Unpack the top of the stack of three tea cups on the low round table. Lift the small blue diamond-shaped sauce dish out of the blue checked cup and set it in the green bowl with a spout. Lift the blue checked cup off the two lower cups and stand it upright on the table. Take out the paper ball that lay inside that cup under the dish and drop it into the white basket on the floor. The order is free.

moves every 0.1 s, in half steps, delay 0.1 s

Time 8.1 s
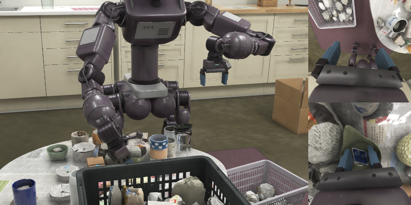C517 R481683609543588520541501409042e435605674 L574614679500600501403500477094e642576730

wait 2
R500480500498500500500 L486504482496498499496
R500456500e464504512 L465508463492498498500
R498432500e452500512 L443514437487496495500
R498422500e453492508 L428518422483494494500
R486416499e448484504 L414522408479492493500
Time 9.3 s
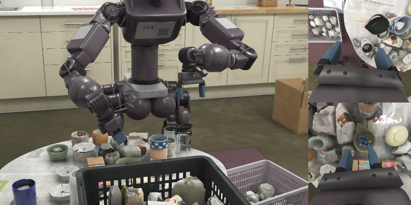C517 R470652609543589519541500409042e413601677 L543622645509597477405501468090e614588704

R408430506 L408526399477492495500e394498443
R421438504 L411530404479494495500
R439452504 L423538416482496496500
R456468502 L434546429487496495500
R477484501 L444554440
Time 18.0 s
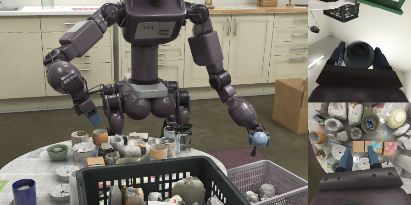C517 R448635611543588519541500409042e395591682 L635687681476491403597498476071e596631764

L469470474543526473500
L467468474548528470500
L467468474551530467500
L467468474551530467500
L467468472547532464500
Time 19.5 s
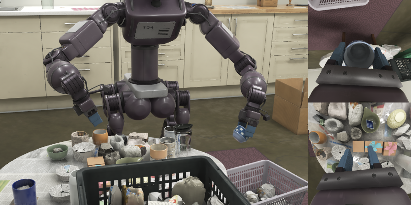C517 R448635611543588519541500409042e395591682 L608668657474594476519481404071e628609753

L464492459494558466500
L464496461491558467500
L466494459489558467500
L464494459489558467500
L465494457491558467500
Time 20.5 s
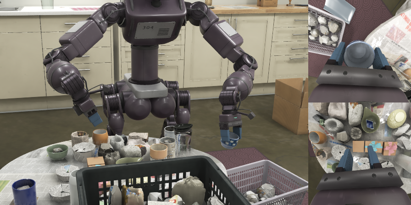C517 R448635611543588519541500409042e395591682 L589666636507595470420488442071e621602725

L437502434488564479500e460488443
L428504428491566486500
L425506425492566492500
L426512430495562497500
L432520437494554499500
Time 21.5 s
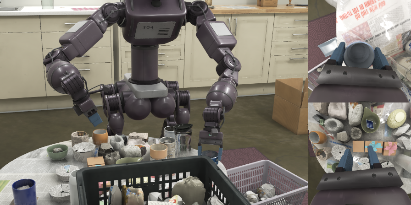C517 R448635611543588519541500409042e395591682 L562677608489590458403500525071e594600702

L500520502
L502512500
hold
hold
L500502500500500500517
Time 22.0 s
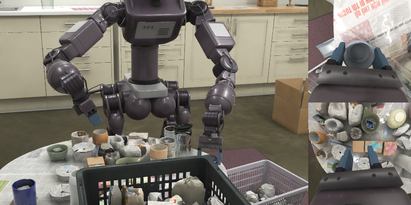C517 R448635611543588519541500409042e395591682 L562681608489590457403500525071e591601702

hold
hold
hold
hold
hold
hold
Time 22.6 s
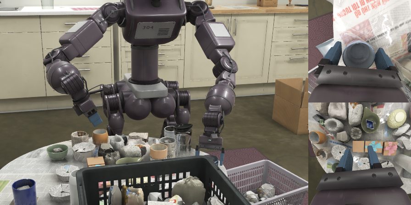C517 R448635611543588519541500409042e395591682 L562681608489590457403500525088e591601702

L500484500
L500460500
L508434502e552476504
L517422506e564470507
L542424516
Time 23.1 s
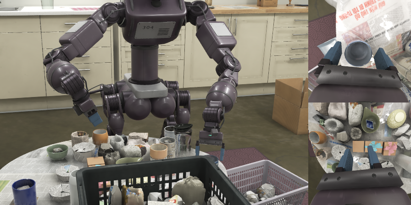C517 R448635611543588519541500409042e395591682 L562674609490590457403500525088e596599702

L567436528
L587446532
L585450532
L570460526
L553470520
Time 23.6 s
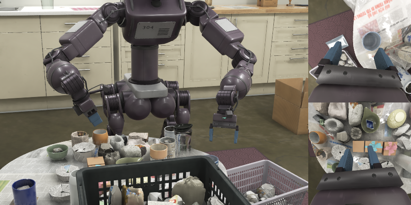C517 R448635611543588519541500409042e395591682 L578657615490590457403501525088e617592710

L528484511
R500500500 L511494505
hold
hold
hold
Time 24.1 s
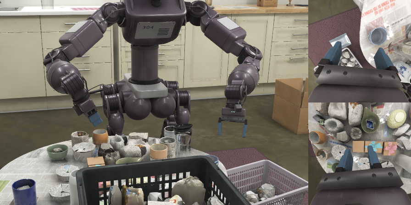C517 R448635611543588519541500409042e395591682 L585653618489590457403500525088e623590714

hold
hold
L500500500
hold
hold
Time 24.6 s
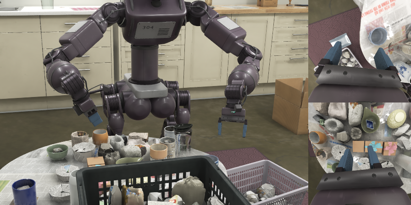C517 R448635611543588519541500409042e395591682 L585653618489590457403500525088e623590714

hold
hold
hold
hold
hold
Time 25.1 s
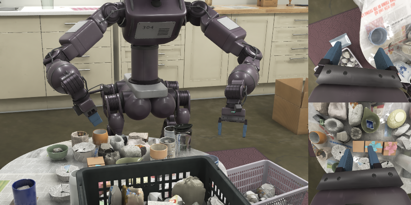C517 R448635611543588519541500409042e395591682 L585653618489590457403500525088e623590714

done
